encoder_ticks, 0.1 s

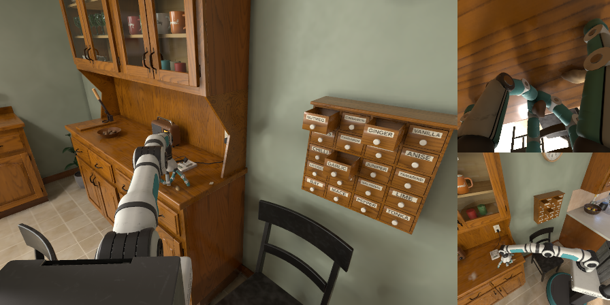R joints -6 74 32 0 73 -144, 807 86 10, 0 0 -100, -87 49 0, 0, tips 0 -5 133, 98 -32 140, 6 7 134, -5 6 134, -100 -32 139. Torso joints 727. Camera -329 -195 709, 91 -3 -42, -3 -100 0
1975,2895,2413,2049,2882,407,0,0,-5,133,98,-32,140,6,7,134,-5,6,134,-100,-32,139,727

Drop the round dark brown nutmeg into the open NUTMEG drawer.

1975,2902,2411,2049,2878,407,0,0,-3,131,101,-33,139,5,4,131,-6,3,132,-101,-32,138,727
